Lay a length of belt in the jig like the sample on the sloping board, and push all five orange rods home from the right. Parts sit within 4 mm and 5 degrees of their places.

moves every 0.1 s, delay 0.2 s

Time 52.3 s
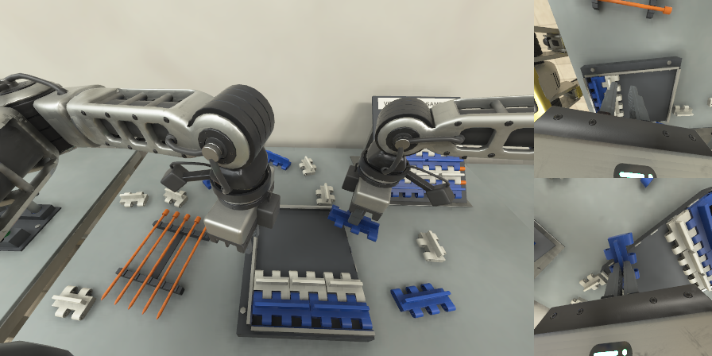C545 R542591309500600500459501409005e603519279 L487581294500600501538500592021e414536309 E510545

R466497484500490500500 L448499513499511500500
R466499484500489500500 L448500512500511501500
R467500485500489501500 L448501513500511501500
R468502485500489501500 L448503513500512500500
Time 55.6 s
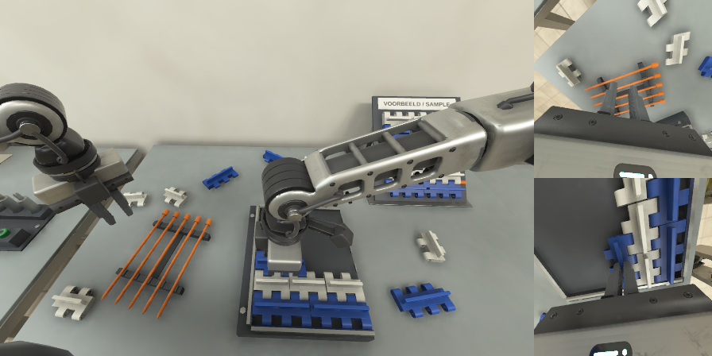C545 R506603293500600500497500400010e575525295 L427587309500600500575500566021e373532260 E510545

hold
R500497500 L503498499500499500500
R500492500 L507495498499498500500
R503483500501499500500 L516493496498497499500
R508474501 L529492494498495497500
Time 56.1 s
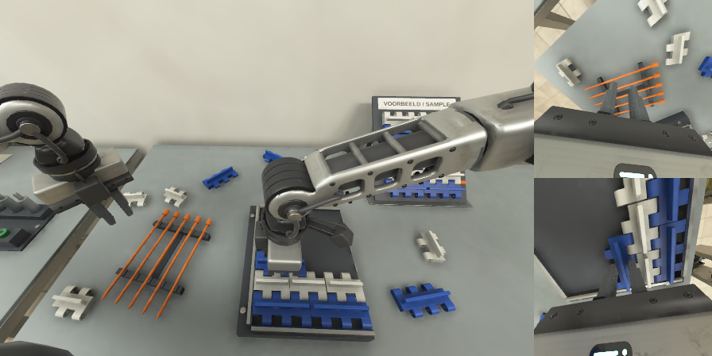C545 R506602293500600500497500400021e575524295 L428586308500600500574500567021e374532261 E510545

R519471502500498500500 L541493491497492496500
R532473503499496500500 L548495489496491496500e515505537
R542478503499494500500 L552496489496490496500e520503541
R547482502500494500500 L552497489496490495500
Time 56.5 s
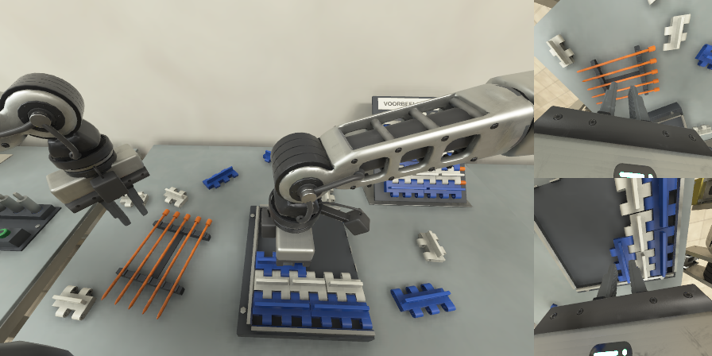C545 R513591293500600501500501400021e585517290 L442583305505600496567500574021e378534274 E510545

R549486500500494499500 L552499488496490494500
R549489498500494499500 L552500488496490494500
R550491496500493500500 L553500488497490495500
R550492495500493500500e538501456 L553500489497489495500
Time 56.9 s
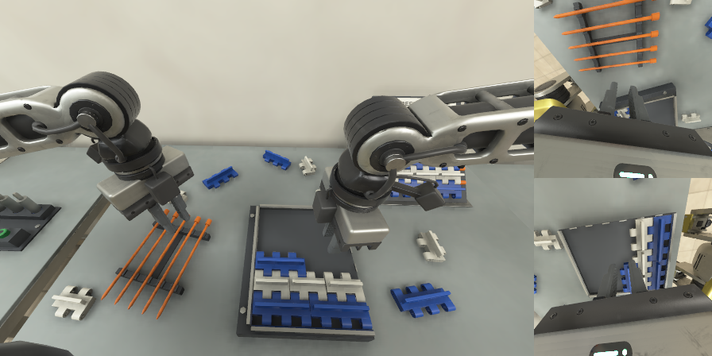C545 R533583294500600501509501400021e605516277 L465582300513599491556500583021e390537291 E510545

R550493492499493499500 L552501489497489494500
R549495490499493499500 L551501489497490494500
R549496488500493500500 L552502490498490494500
R549497486500493500500 L553502490498490494500e542504521
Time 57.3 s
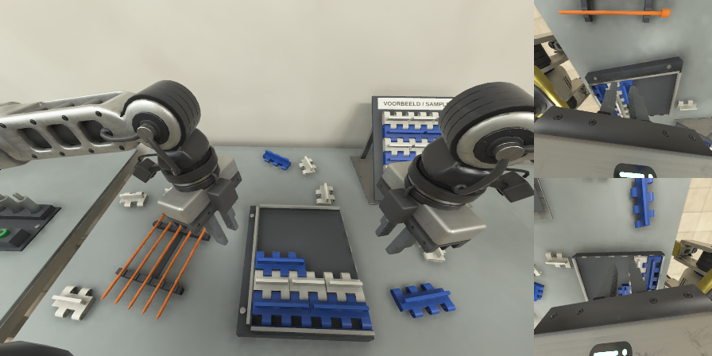C545 R555580291500600500520500402021e621518256 L488582295522597489542500591021e407540305 E510545

R548498483500493499500 L552503489498490493500
R547498481500493499500 L551503490499490493500
R546499480500493500500 L552504490499490494500
R545501478500494500500 L552505490499489494500
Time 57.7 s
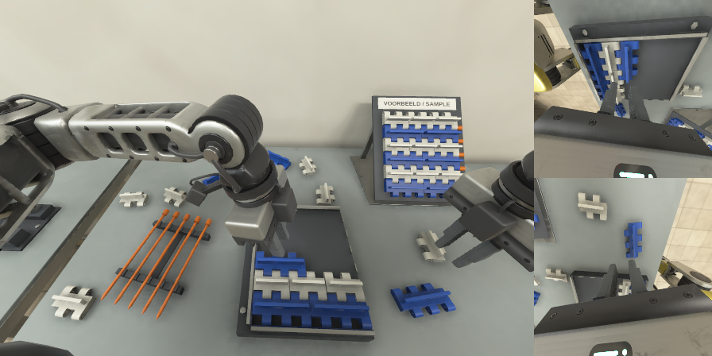C545 R577578284500600501530501405021e629526230 L512583291532594490528500596021e427543313 E510545

R544502475499494499500 L552506490499490493500
R543503474499493499500 L551506491499490493500
R540505474500493500500e488520455 L551508491499490493500
R537507474500494500500e486521460 L551510491500490494500
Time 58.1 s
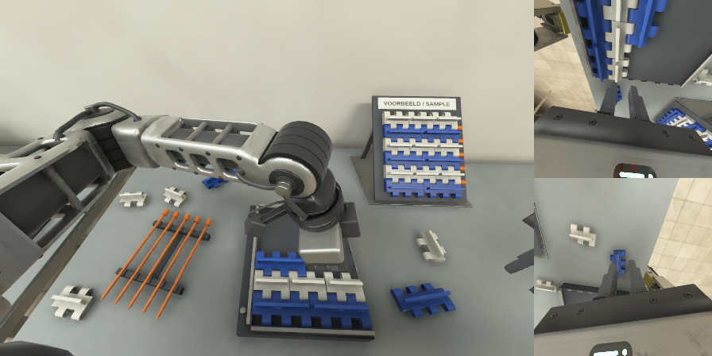C545 R597579274500600500539500408021e628534207 L535586286542591495513500599021e448547315 E510545

R530508477500495499500 L550511491500490494500
R522509483499496499500 L549513492501490493500
R513508490 L546516493501491494500
R506505496 L541520494501491495500
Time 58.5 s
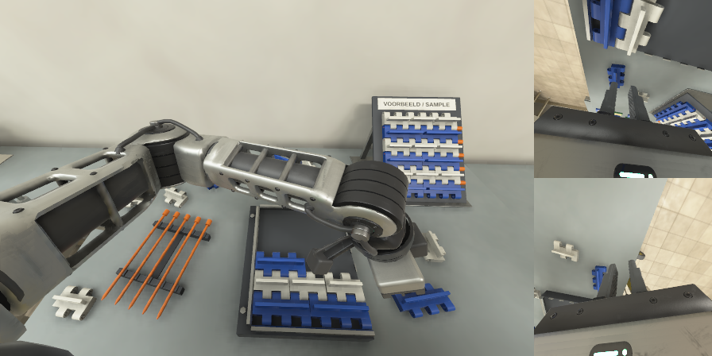C545 R612582263500600500547501412021e622541193 L557590282550586501497501600021e467553310 E510545

R502503499 L532522496501493496500
R500501500 L520520498500496497500
L509516500500498498500
L503510500
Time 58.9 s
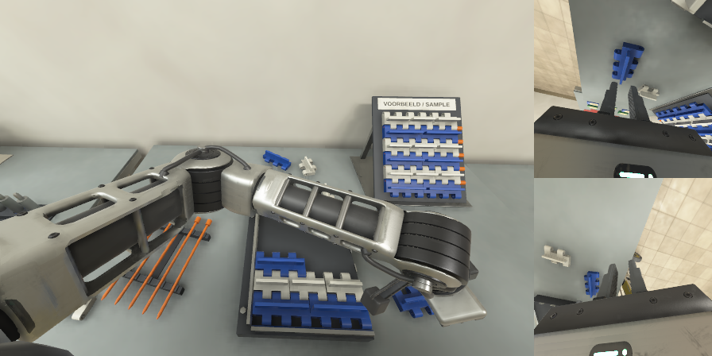C545 R614584262500600500548500412021e621542191 L574599279556583508486500599021e478558304 E510545

L500505501
hold
hold
L500500500
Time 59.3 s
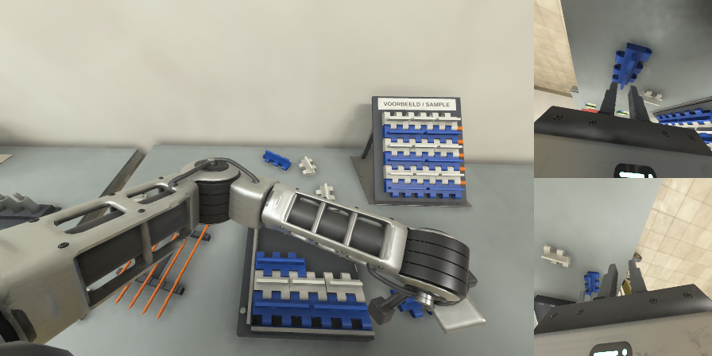C545 R614584262500600500548500412021e621542191 L576603279557582508485500599021e478560303 E510545

hold
L500503501
L500508501
L500511502501500500500
L500511501
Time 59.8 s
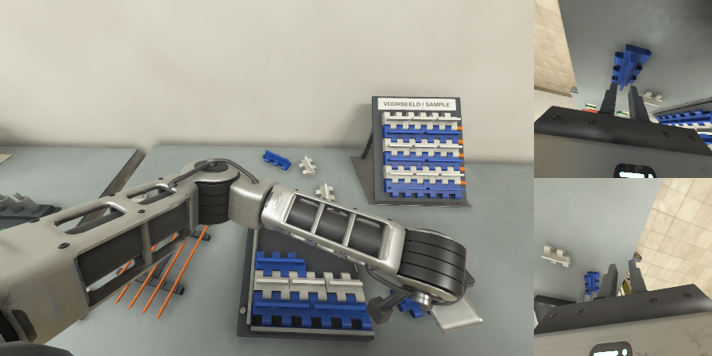C545 R614584262500600500548500412021e622542191 L576604279557582508485500599021e478561303 E510545

L500509500
L500507500
L500505500
hold
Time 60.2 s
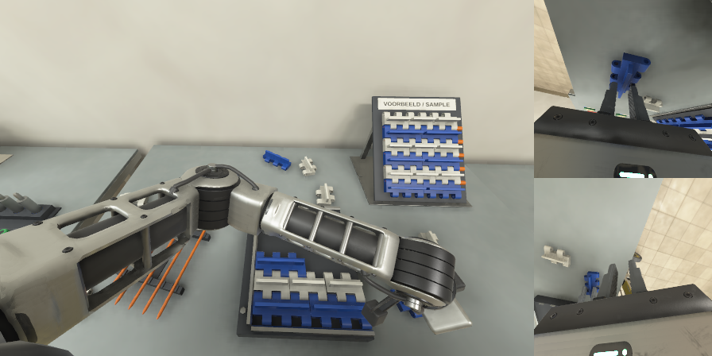C545 R614584262500600500548500412021e622542191 L576608279557582509485499599021e478563302 E510545

hold
hold
L500499500500500500479
hold
hold
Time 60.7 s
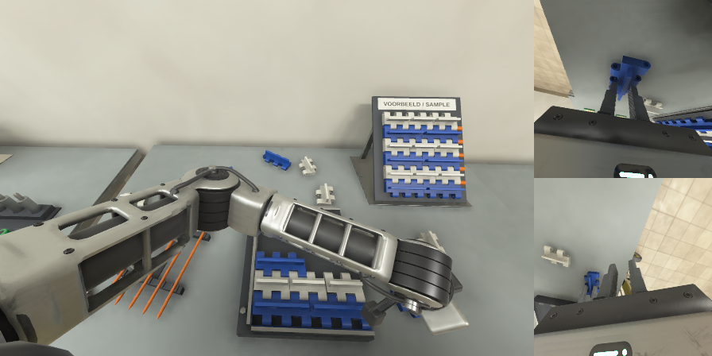C545 R614584262500600500548500412021e622542191 L576609279557582509485499599020e478563302 E510545

hold
R499498501500501500500 L500497500
R496496504500503500500 L500492500
R492494509500506500500 L496484501500501500500
